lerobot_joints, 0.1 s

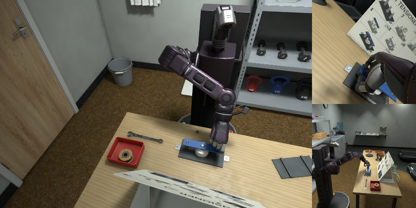R joints 127 5 -116 94 -93 63 -91, 520 87 56, 1 1 -100, 100 2 1, 14, tips 16 21 91, 16 58 91, 5 37 62, -9 34 55, -18 33 50. Torso joints 462. Base. Camera 1013 37 771, -65 -27 -71, -32 95 -8
{"j1.pos": 126.8, "j2.pos": 5.2, "j3.pos": -116.4, "j4.pos": 93.9, "j5.pos": -92.6, "j6.pos": 62.5, "j7.pos": -90.9, "grip.pos": 17, "thumb_x.pos": 15.6, "thumb_y.pos": 20.7, "thumb_z.pos": 90.6, "index_x.pos": 15.7, "index_y.pos": 57.9, "index_z.pos": 91.5, "middle_x.pos": 5.3, "middle_y.pos": 36.6, "middle_z.pos": 62.0, "ring_x.pos": -8.6, "ring_y.pos": 34.0, "ring_z.pos": 55.3, "little_x.pos": -18.0, "little_y.pos": 32.5, "little_z.pos": 49.8, "t1.pos": 462.0, "forward.pos": 0.0, "left.pos": 0.0, "turn_left.pos": 0.0}

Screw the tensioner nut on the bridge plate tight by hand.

{"j1.pos": 127.0, "j2.pos": 8.9, "j3.pos": -117.9, "j4.pos": 95.4, "j5.pos": -93.0, "j6.pos": 61.8, "j7.pos": -92.8, "grip.pos": 17, "thumb_x.pos": 14.8, "thumb_y.pos": 20.6, "thumb_z.pos": 90.7, "index_x.pos": 14.1, "index_y.pos": 57.3, "index_z.pos": 91.5, "middle_x.pos": 5.3, "middle_y.pos": 36.6, "middle_z.pos": 61.9, "ring_x.pos": -8.6, "ring_y.pos": 34.0, "ring_z.pos": 54.9, "little_x.pos": -17.9, "little_y.pos": 32.5, "little_z.pos": 49.6, "t1.pos": 461.7, "forward.pos": 0.1, "left.pos": 0.6, "turn_left.pos": 0.1}
